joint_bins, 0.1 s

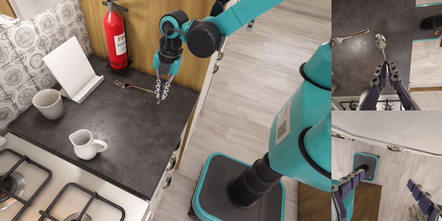R joints 30 7 135 0 90 -30, 352 -365 215, 0 0 -100, 0 -100 0, 116. L joints -8 38 141 -7 89 -75, 563 136 122, 4 12 -99, -99 -12 -5, 6. Torso joints 316. Camera 375 616 661, 20 -60 -78, -91 -40 7

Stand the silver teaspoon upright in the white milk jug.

128 128 128 128 128 128 255 128 131 124 111 128 124 1 128
